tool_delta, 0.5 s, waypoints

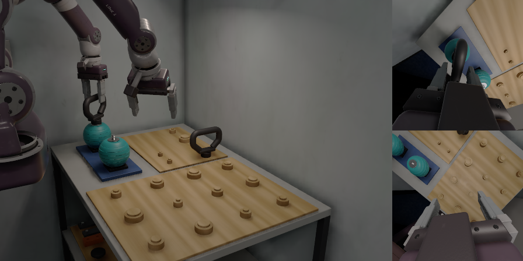R -108 298 994, 7 91 41, 98 0 -17, 94. L -365 367 1378, 1 100 0, 95 -1 -32, 48. Base. Camera 579, 0 33 94, 100 -1 0

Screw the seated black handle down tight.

R500500500500500500500 L499500499500500500466 B500500500
